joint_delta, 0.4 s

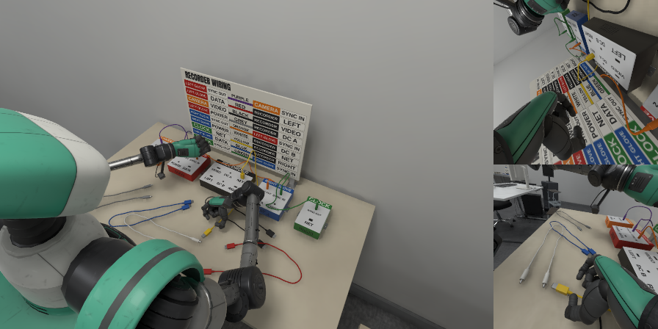R joints 35 11 -35 68 72 -86 -45, 409 -2 33, -47 9 -88, 17 98 1, 17, tips 17 24 106, 17 68 108, 6 44 74, -10 40 66, -21 39 60. L joints 30 45 -44 94 10 -6 -44, 633 182 184, 98 15 -17, -15 99 1, 9, tips 18 -30 106, 18 -65 108, 6 -43 74, -10 -40 66, -21 -39 60. Torso joints 318. Base. Camera -32 -414 917, 61 36 -70, 50 -87 -1

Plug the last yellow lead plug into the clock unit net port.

R468508495520492518496498t501502500i500500500m500500501r499500500l500500499 L499500501501500500500501i500500500m500500500r500500499l499500499 B500500500
